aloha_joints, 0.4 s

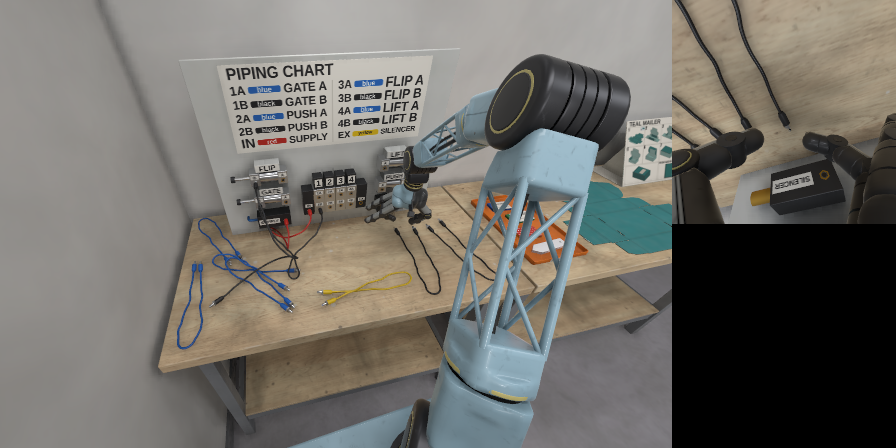R joints 41 34 24 99 -16 40 -74, 731 -274 86, 18 -3 -98, 44 90 6, 43, tips 0 -35 159, 30 122 160, 0 32 160, -30 124 157. Torso joints 468. Base. Head -16 40. Camera 22 180 749, 74 -21 -64, -28 -96 0
[0.710, 0.591, 0.411, 1.733, -0.287, 0.695, -1.284, 0.29, 0.000, -0.035, 0.159, 0.030, 0.122, 0.160, 0.000, 0.032, 0.160, -0.030, 0.124, 0.157, 0.468, 0.000, 0.000, 0.000, -0.281, 0.698]

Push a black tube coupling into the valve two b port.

[0.707, 0.593, 0.410, 1.731, -0.295, 0.700, -1.274, 0.19, 0.000, -0.027, 0.158, 0.030, 0.125, 0.157, 0.000, 0.023, 0.160, -0.030, 0.124, 0.157, 0.468, 0.000, 0.000, 0.000, -0.281, 0.698]
